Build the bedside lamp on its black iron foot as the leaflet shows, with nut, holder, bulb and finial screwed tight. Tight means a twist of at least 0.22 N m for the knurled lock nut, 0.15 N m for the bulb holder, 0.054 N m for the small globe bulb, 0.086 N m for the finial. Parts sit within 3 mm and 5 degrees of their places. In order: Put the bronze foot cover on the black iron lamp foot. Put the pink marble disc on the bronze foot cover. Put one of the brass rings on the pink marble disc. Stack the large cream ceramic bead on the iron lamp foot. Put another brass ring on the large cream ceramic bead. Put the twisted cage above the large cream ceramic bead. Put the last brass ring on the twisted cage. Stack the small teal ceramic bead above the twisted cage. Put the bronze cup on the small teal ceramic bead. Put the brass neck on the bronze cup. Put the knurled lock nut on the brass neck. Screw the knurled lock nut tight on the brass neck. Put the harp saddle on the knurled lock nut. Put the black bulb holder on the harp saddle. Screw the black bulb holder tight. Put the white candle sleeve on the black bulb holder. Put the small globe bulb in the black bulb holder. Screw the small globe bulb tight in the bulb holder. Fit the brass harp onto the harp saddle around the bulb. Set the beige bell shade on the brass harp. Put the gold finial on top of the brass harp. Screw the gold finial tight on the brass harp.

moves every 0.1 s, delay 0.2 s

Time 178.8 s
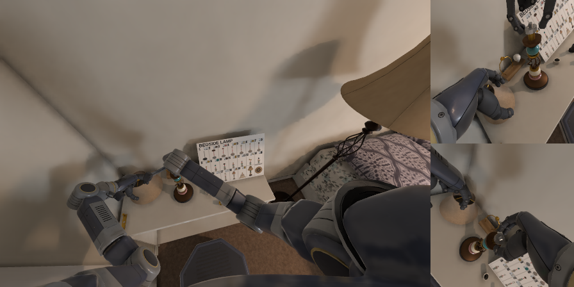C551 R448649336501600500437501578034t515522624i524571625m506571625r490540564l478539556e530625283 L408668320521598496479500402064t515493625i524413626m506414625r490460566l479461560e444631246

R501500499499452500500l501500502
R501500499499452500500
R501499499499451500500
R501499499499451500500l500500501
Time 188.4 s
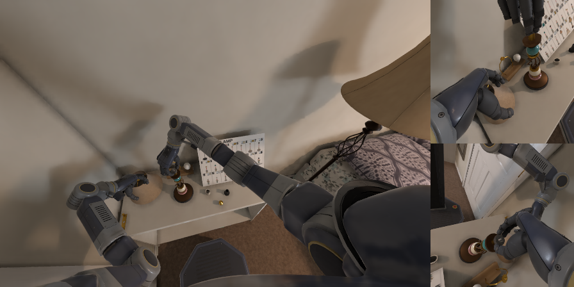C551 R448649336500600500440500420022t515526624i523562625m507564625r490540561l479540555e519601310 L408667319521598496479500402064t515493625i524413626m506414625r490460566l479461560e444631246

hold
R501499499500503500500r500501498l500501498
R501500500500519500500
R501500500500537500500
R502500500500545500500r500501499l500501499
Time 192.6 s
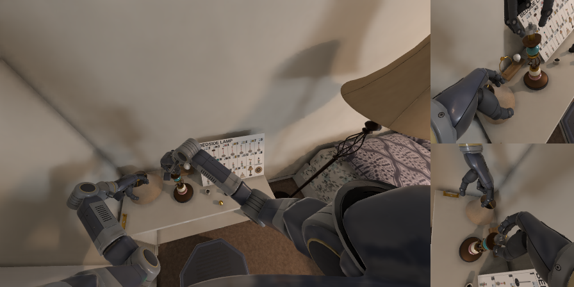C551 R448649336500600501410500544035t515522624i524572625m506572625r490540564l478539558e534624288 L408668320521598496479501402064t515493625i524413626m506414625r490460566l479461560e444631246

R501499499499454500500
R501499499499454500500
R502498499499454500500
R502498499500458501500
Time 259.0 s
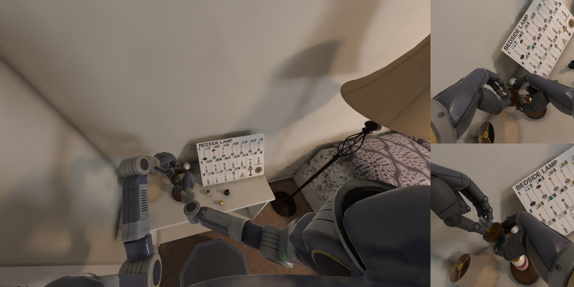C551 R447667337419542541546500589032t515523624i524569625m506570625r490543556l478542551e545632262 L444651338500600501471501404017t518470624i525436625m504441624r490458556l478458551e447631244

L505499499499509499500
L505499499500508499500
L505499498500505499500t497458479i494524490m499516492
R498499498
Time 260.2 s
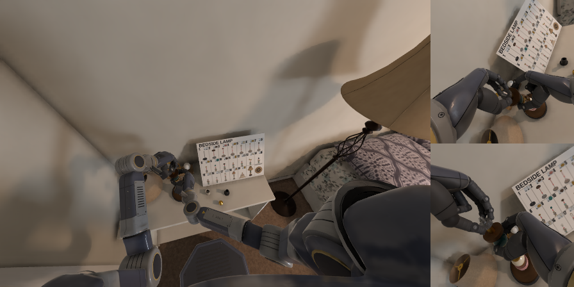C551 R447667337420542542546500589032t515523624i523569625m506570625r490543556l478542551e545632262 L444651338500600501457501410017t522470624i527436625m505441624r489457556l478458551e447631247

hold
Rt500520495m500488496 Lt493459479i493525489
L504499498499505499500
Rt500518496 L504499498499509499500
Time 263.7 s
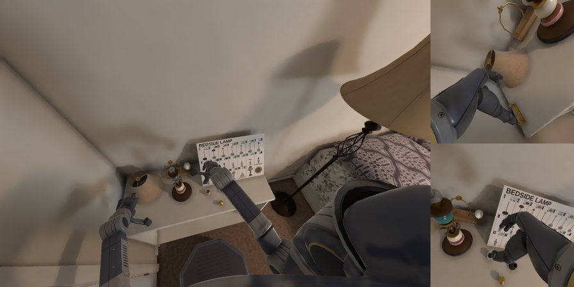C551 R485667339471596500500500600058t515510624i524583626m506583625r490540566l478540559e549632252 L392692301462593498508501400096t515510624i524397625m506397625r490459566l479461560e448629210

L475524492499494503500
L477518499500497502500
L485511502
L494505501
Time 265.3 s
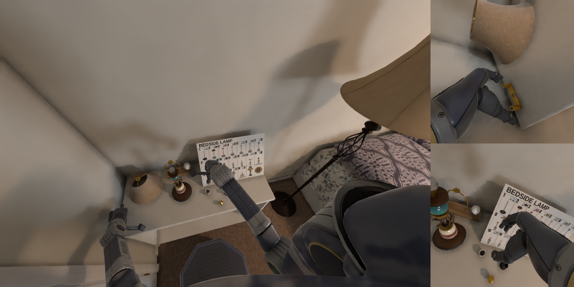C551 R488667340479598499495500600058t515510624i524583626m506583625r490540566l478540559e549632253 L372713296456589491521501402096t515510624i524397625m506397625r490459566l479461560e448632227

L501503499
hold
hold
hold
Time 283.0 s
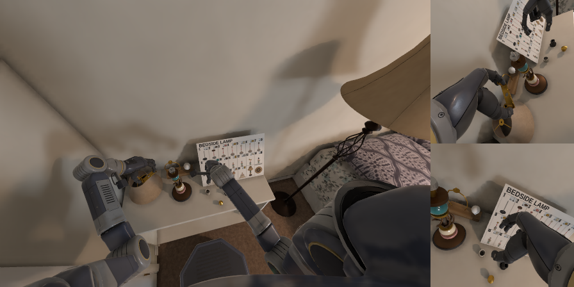C551 R488667340479598499495500600058t515510624i524583626m506583625r490540566l478540559e549632252 L416652331500600500441500419064t515492625i524418625m505407625r490458556l478459551e436628254

L522484510500518500500
L522486508500518500500
L524489507500518499500
L524492505500518499500
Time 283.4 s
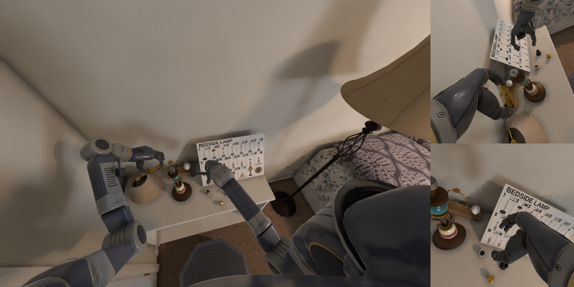C551 R488667339479598499495500600058t515510624i524583626m506583625r490540566l478540559e549632252 L427642338500600500419499441064t515492625i524418625m505407625r490458556l478459551e432624264

L523495504501518500500
L522497502501517500500
L517499500500513500500
L510499500
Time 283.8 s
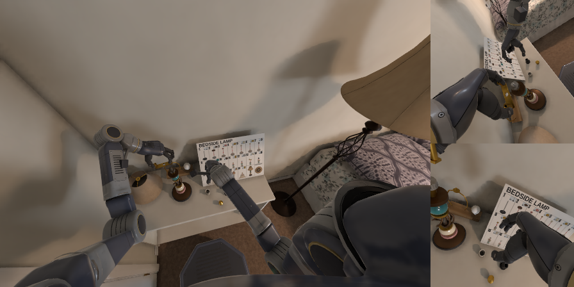C551 R488667339479598499495500600058t515510624i524583626m506583625r490540566l478540559e549632252 L437639340500600500406500466064t515492625i524418625m505407625r490458556l478459551e432621270

L503499499500501499500
Li498500500m503509499r500499500
L500500499500500500500
hold
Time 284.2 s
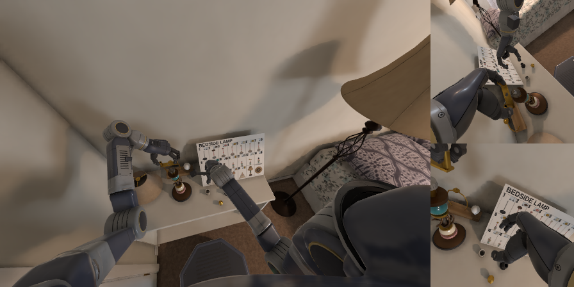C551 R488667339479598499495500600058t515510624i524583626m506583625r490540566l478540559e549632252 L442639341500600500403500477064t515492625i524418625m505407625r490458556l478459551e432619272

hold
hold
L503499493500499500500
L506500488500498500500
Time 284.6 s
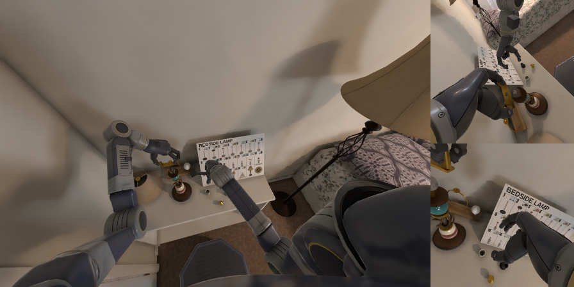C551 R488667339479598499495500600058t515510624i524583626m506583625r490540566l478540559e549632252 L442639341500600500403500477064t515491625i524418625m506407625r490457556l478459551e432619272

L505502489500498500500
L503504493
L502505497500499500500
L501506499
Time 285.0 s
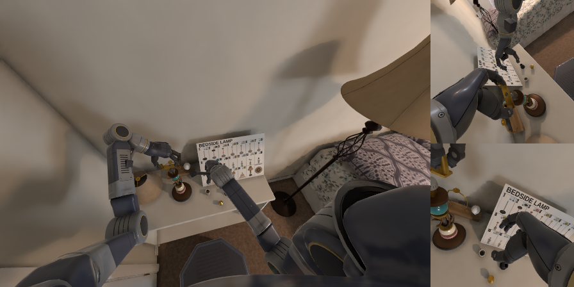C551 R488667339479598499495500600058t515510624i524583626m506583625r490540566l478540559e549632252 L443639338500600500403500476064t515491625i524418625m506407625r490457556l478459551e434622269

L500506499
L500506499
hold
L501501499
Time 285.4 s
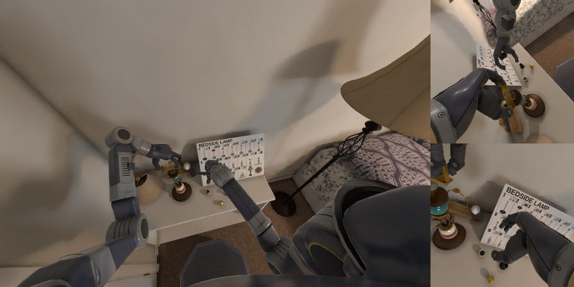C551 R488667339479598499495500600058t515510624i524583626m506583625r490540566l478540559e549632252 L443642337500600499403500474064t515491625i524418625m506407625r490457556l478459551e434622268

hold
hold
hold
L500503498
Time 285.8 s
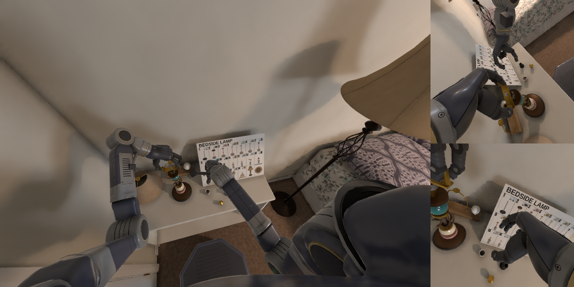C551 R488667339479598499495500600058t515510624i524583626m506583625r490540566l478540559e549632252 L443643337500600500403500474064t515491625i524418625m506407625r490457556l478459551e434623267

L500506498
L500505499
hold
hold
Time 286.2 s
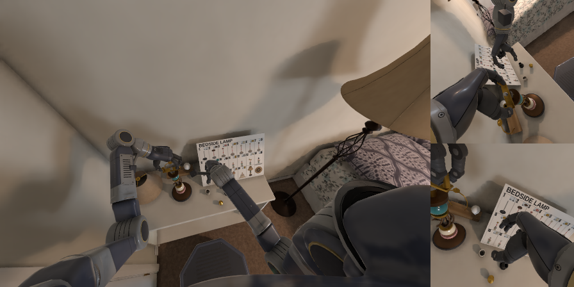C551 R488667339479598499495500600058t515510624i524583626m506583625r490540566l478540559e549632252 L443645337500600500403500474064t515491625i524418625m506406625r490457556l478459551e434623267

hold
R504505498500499499500t500509500i500492500m500492500 Lt500495500i499500500m501505500
R509513495500498498500t500505500i500498500m500498500 Lt499500500i499500500m500500501
R516522492500497496500t501519498i499492499m500492498r500500498l501500499 Lt500502500i500498500m500499500
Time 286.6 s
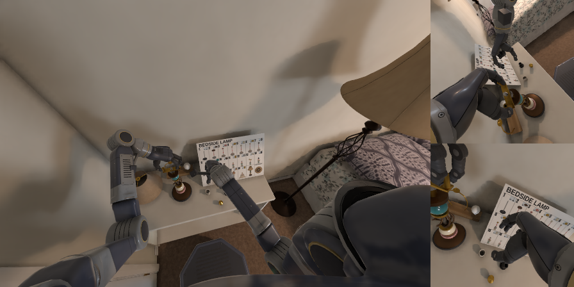C551 R488667340479598499495500600058t515510624i524583626m506583625r490540566l478540559e549632253 L443645337500600500403500474064t515491625i524418625m506406625r490457556l478459551e434623267

R521528490501496494500t499504500i500495500m500495500r500500501l500499500 L501499499t500503500i500497500m500497500
R524532488501494494500t499503500m500496500r500500501 L501492499t500504500i500495500m501497500
R525535487501494494500t499499501i501496500m500497501r500500501l500500501 L500482500t500509500i500486500m501492500r500501502l500501501
R525535487501495493500t500508499i500496499m500497499r500500499l501500500 L498476508t500515500i499478499m501488500r500500504l500501504
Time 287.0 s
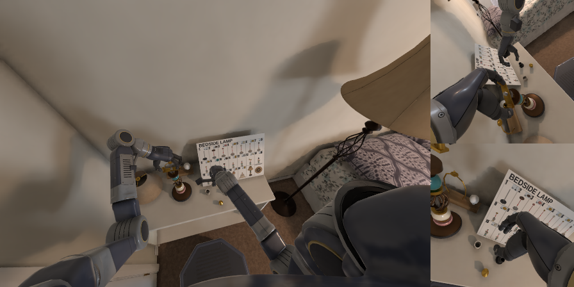C551 R496678336486599498489500599037t516523624i523575625m506575625r490540566l479539559e551632247 L443645337500600499403500474069t515493625i525417625m505404625r490457556l478459551e434623267

R525535488501495493500t502523494i499489498m500490497r500500497l501501498 L496475517500498500500i499484499m500491499r500501504l500501503
R523534493502495494500t500503500i500498500m500498500r500500499l501500500 L497486522499493500500i499493499m500497500l501501505
R521531497501496496500t500493502i500502501r500500501l500500501 L498500522498488499500i500501500m500502500r500503504l501501504
R516524502501498497500 L496511516498485499500m500504501r500502504l501501504
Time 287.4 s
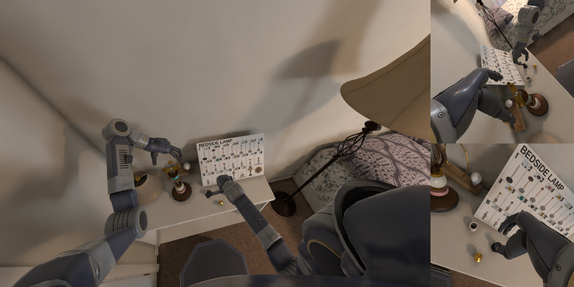C551 R507694331496600499481500598018t516534622i523567624m506568623r490540565l479539558e554630240 L442635343500600500404500472096t515508624i524396625m506392625r490458560l478460555e432619273

R511517506501499499500 L494516508498483499500t500501500m500503500r500501504
R506509505t500497500 L491518500497483499500
R502503502500500500500 L487518495498483498500r500500502l500500501
L483518490498483498500
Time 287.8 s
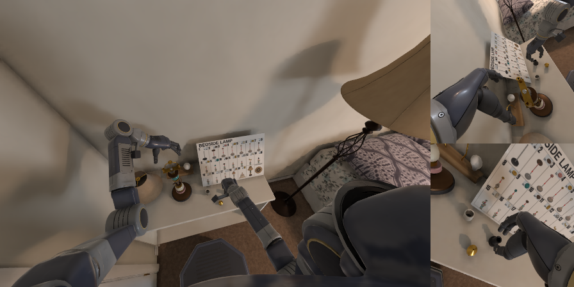C551 R513703332500600500478500597032t515523625i524571625m506571625r490540566l479539560e554630239 L441640348502600496412500453096t515509624i524397625m506396626r490460564l479461559e433618274

L480518486498483498500
L477518482498483498500
L474518479498483498500
L473518477498483498500
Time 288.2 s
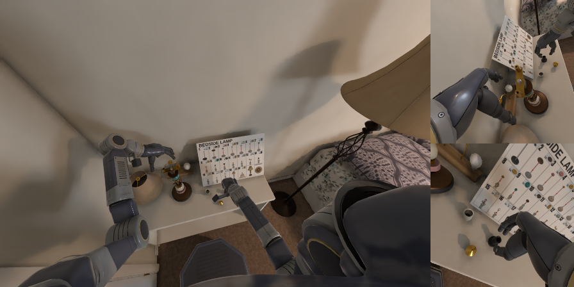C551 R514704333500600500478500597034t515522625i524571625m506571625r490540566l479539560e553630240 L434648345507600493427500432096t515509624i524397625m506396625r490460566l478461560e434623266

L472519475498483498500
L471519474498483498500
L471518474499483497500
L472518475499483497500
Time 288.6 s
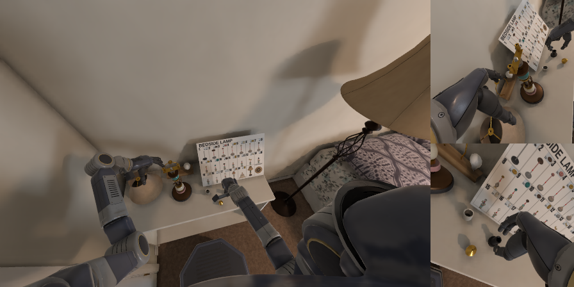C551 R514704333500600500478500597034t515522625i524571625m506571625r490540566l479539560e553630240 L420658334513599492450500413096t514510624i524397625m506396625r490460566l478461560e435628256

L473518476499484497500
L478514480499487498500
L485509485499491499500
L493504492
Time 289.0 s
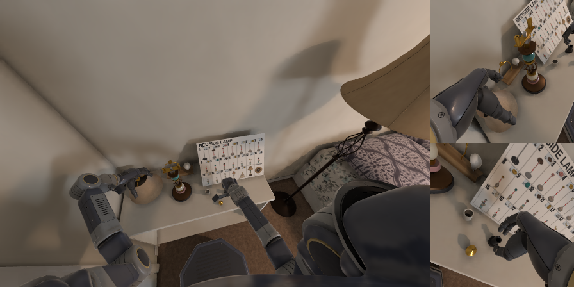C551 R514704333500600500478500597034t515522625i524571625m506571625r490540566l479539560e553630241 L408666324520598495473500404096t514510624i524397625m506396625r490460566l478461560e438631247

L498501498500499500500
hold
hold
R503504503 L501499499
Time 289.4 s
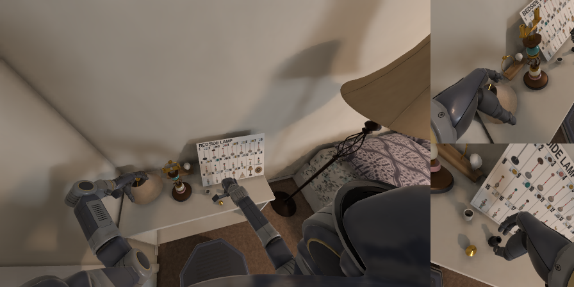C551 R514704333500600500478500597034t515522625i524571625m506571625r490540566l479539560e553630241 L405668321521598496479500402096t514510624i524397625m506396625r490460566l478461560e439631245

R505509506
R505513506
R504515505
R503514503
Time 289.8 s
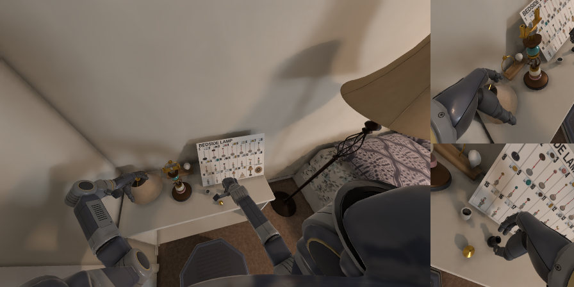C551 R515707335500600500478500597034t515522625i524571625m506571625r490540566l479539560e552631242 L405667321521598496479500402096t514510624i524397625m506396625r490460566l478461560e438631245

R501512501
R501508499
R501503499
R501501499
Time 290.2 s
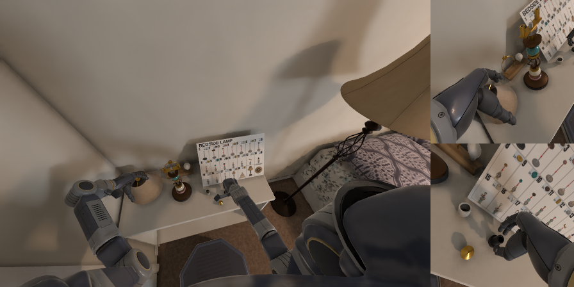C551 R516713337500600500478500597034t515522625i524571625m506571625r490540566l479539560e551631245 L405667321521598496479500402096t514510624i524397625m506396625r490460566l478461560e438631245

R500500499
hold
hold
hold
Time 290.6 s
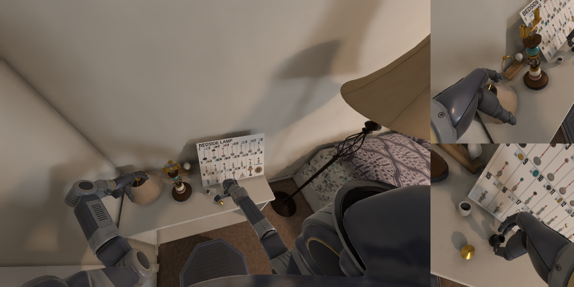C551 R516714336500600500478500597034t515522625i524571625m506571625r490540566l479539560e551631245 L405667321521598496479500402096t514510624i524397625m506396625r490460566l478461560e438631245

Rt500506500i500495500m500496501
hold
Rt500506500i500495500m500495500
Rt500505500i500495500m500494500
Rt500505500i500495500m500494500
Ri500494500m500495500
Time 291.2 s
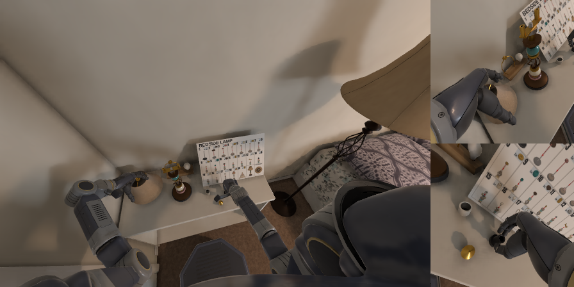C551 R516714336500600500478500597024t515527625i524566625m506567626r490540566l479539560e551631245 L405667321521598496479500402096t514510624i524397625m506396625r490460566l478461560e438631245

Ri500494500m500494500
Rt500504499i500498499m500498499
Rt500509497i499498498m500497498r500500498l500500498
Rt501514496i499497498m500496497r500500497
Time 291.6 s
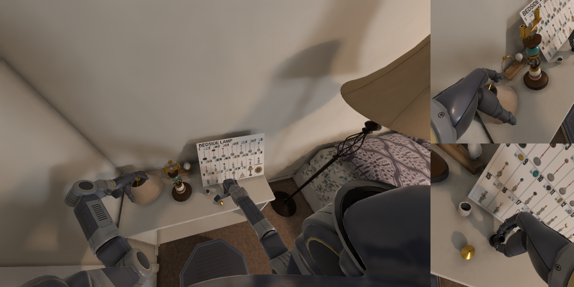C551 R516714336500600500478500597016t515530625i524561626m506561626r490540566l479539560e551631245 L405667321521598496479500402096t514510624i524397625m506396625r490460566l478461560e438631245

R500496500i499495498l501500497
R500490500t501511497m500494498r500500497l501501497
R500481499r500500497
R498471498i499494499r500500497l500500498
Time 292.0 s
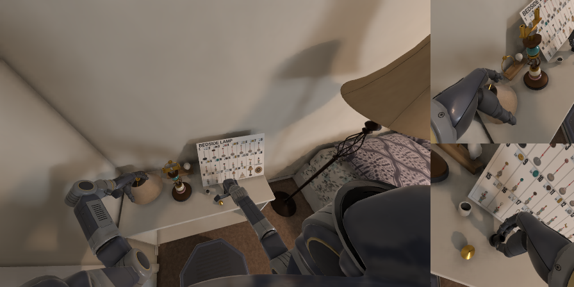C551 R516713337500600500478500597015t515532624i524562625m506562625r490540564l479539558e551631245 L405667321521598496479500402096t514510624i524397625m506396625r490460566l478461560e438631245

R490464497500498500500r500500497l500500498
R479460495500495500500
R470459494500493500500i499494498m500494497r500501497l500501498
R467459493500493500500
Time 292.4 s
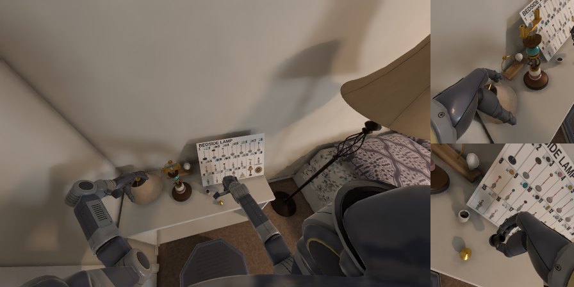C551 R515704336500600500477500597015t516532624i524562625m506562626r490540561l479540555e553631242 L405667321521598496479500402096t514510624i524397625m506396625r490460566l478461560e438631245

R466459493500493500500
R466459493500493500500r500501498l500501498
R466459492499493500500
R466459492499493500500
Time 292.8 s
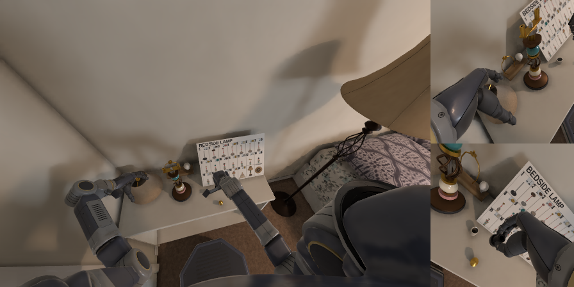C551 R500684333500600500467500594014t516532624i524561625m506561625r490541558l479541553e553631244 L405667321521598496479500402096t514510624i524397625m506396625r490460566l478461560e439631245

R466459493500492500500r499501499
R465460494500492500500
R465460496500492500500
R464460498500491500500
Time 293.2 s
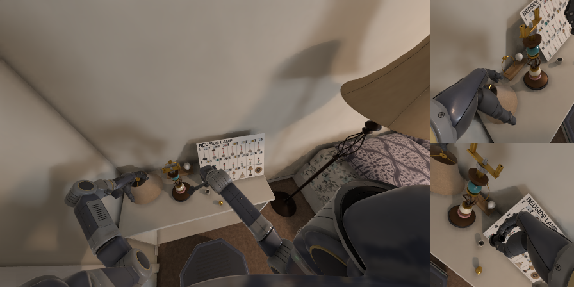C551 R484665330500600500456500590014t516532624i524561625m506561625r490542556l478541551e550632252 L405667321521598496479500402096t514510624i524397625m506396625r490460566l478461560e439631245

R463462501499490500500
R463463504499490500500
R463466510500489501500
R463472518500487501500
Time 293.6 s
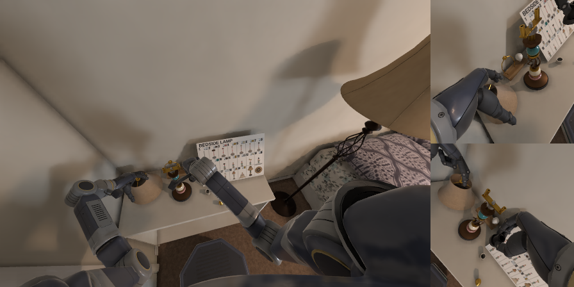C551 R470650330501600500446500584014t516532624i524561625m506561625r490542556l478542551e539631266 L405667321521598496479500402096t514510624i524397625m506396625r490460566l478461560e439631245

R468480522500487500500
R478489523500490501500
R488496518500494501500
R497499509501497501500
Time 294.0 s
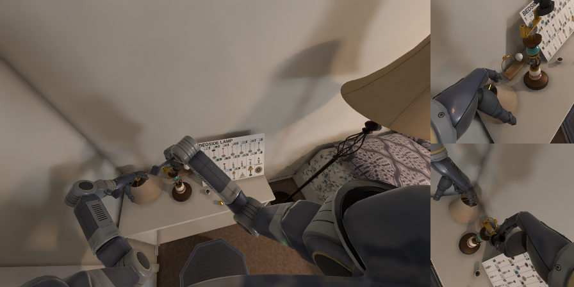C551 R452636337501600500430501571014t516532624i524561625m506561625r490542556l478542551e526625282 L405667321521598496479500402096t514510624i524397625m506396625r490460566l478461560e439631245

R501500502
hold
hold
hold
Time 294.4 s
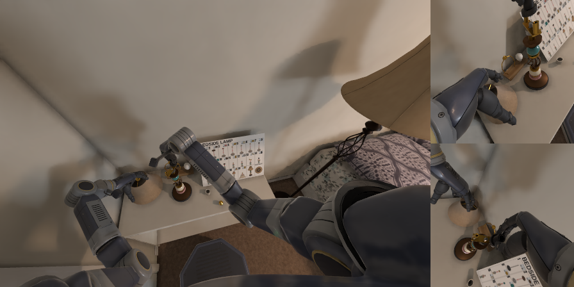C551 R449635342500600500426500567014t516532624i524561625m506561625r490542556l478542551e524622286 L405667321521598496479500402096t514510624i524397625m506396625r490460566l478461560e439631244

hold
R497499494
R493500489
R493502489
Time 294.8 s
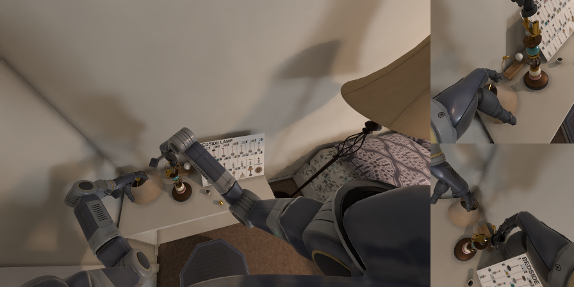C551 R449636342500600500426500567014t516532624i524561625m506561625r490542556l478542551e524622286 L405667321521598496479500402096t514510624i524397625m506396625r490460566l478461560e439631245

R496504492
R499505496
R500506499
R501506499
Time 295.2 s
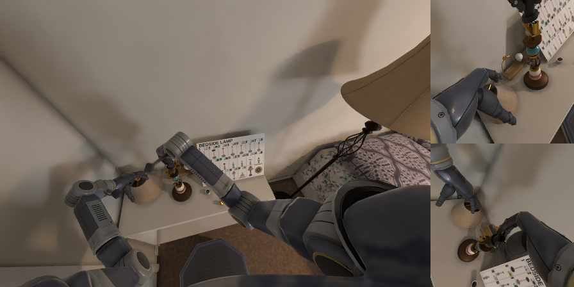C551 R445637338500600500426500567014t516532624i524561625m506561625r490542556l478542551e523623285 L405667321521598496479500402096t514510624i524397625m506396625r490460566l478461560e439631245

R502506499
R502504499
R501502499
hold
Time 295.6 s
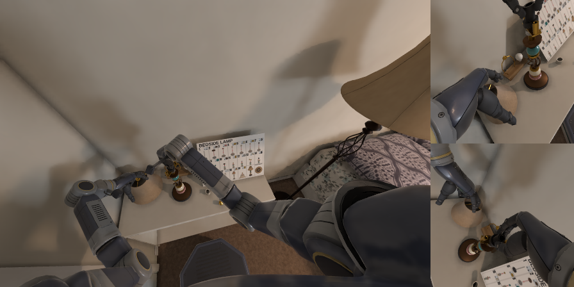C551 R445639338500600500426500567014t516532624i524561625m506561625r490542556l478542551e524623283 L405668321521598496479500402096t514510624i524397625m506396625r490460566l478461560e439631245

hold
hold
R501500500500506500500
R501500500500513500500m500496499r500501500
R501500499500521500500
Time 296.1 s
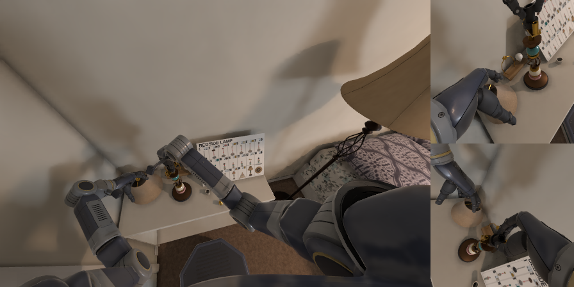C551 R445640338500600500426500567014t516531624i524561625m506561625r490542556l478542551e524623283 L405667321521598496479500402096t514510624i524397625m506396625r490460566l478461560e439631245

R501500499500529500500
R501500499500537500500
R501500499500543500500
R501500499500546500500
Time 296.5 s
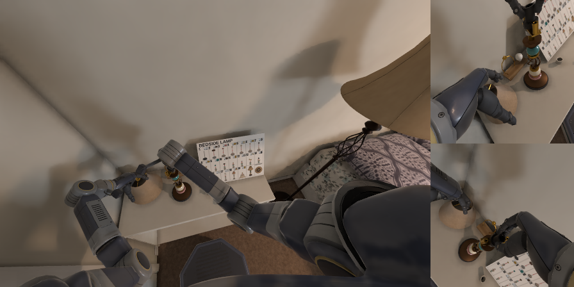C551 R445640338500600500450500586015t515531624i524561625m506561625r490543556l478542551e521623282 L405667321521598496479500402096t514510624i524397625m506396625r490460566l478461560e439631245

R501500499500546500500
R501500499500546500500
R501500499500543499500
R501499499500526499500
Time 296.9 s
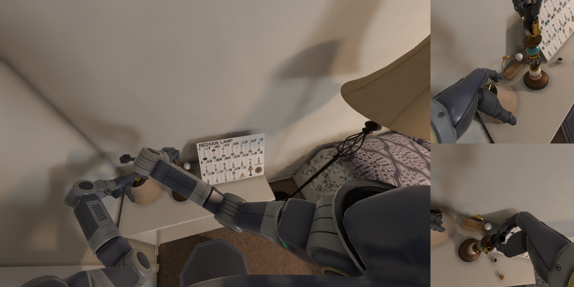C551 R445640338500600500515500599015t515532624i524561625m506562626r490543556l478542551e509617282 L405667321521598496479500402096t514510624i524397625m506396625r490460566l478461560e439631245

hold
R502499499500501501500t503512497m500494498
hold
R501500499t502509498i499496499m500495498
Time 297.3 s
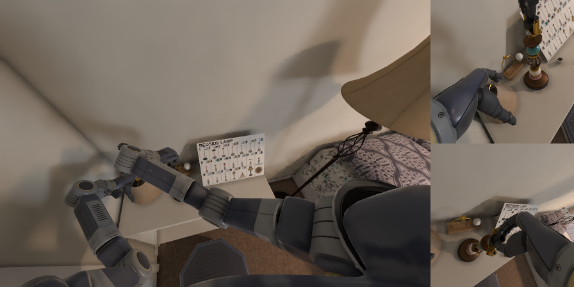C551 R446640338501600500553500585015t514532624i524561625m506562626r490543556l478542551e500610283 L406668321521598496479500402096t514510624i524397625m506396625r490460566l478461560e439631245

Rt500503499i500499499m500499499
Rt499499500i500501500m500501500
Rt499498500i500502500m500502500
R501500499500497500500t500497500i500503500m500503500
R501499500500481500500t500496500i500504500m500504500
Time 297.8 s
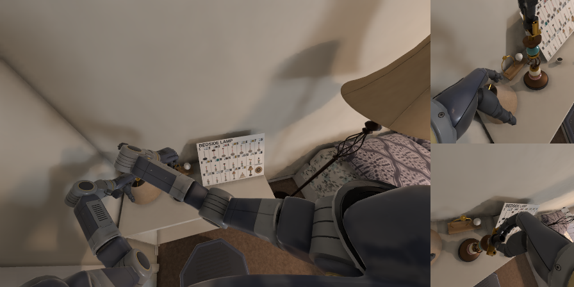C551 R445640338500600500553500585016t515531624i524562625m507563626r490543556l478542551e500610283 L405667321521598496479500402096t514510624i524397625m506396625r490460566l478461560e439631245

R502498501500463500500t500495500i500505500m500506500r500498504l500500503
R502499500500456500500m500504500r500499504l500499503 L502499499
R502499499500455501500r500498507l501498506
R501499499500454501500t501499500
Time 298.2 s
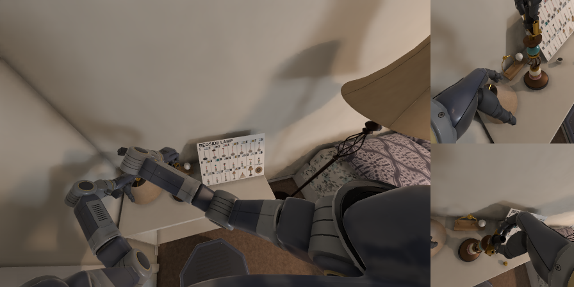C551 R445640338500600499535500594023t514528624i524566625m507566626r490543556l478542551e507615282 L406668321521598496479500402096t514510624i524397625m506396625r490460566l478461560e439631245

R500500499500454500500r500500504l500500503
R501500499500455500500r500500502l500500502
R501499499500455501500r500500502l500500502
R501499500500454501500
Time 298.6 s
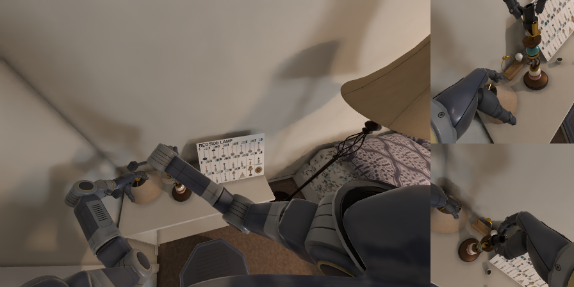C551 R445640338500600499467501594029t515525624i524569625m507569626r490540563l479539557e519622282 L405667321521598496479500402096t514510624i524397625m506396625r490460566l478461560e439631245

R501500500500454501500
R501500499499454500500r500500501
R501499499499454500500
R501499499499454500500
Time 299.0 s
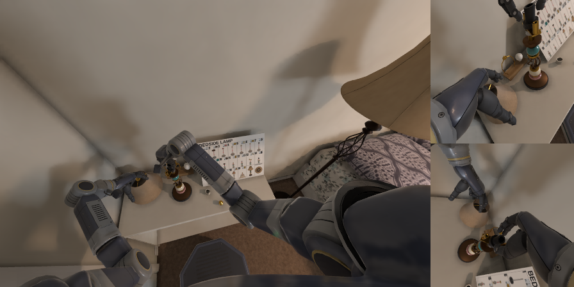C551 R445640338500600500410500543029t515525624i524569625m507569626r490541565l478540559e524622286 L405667321521598496479500402096t514510624i524397625m506396625r490460566l478461560e439631245

R502499499499454500500
R502499499499455501500
R502499499500455501500
R502499499500454500500
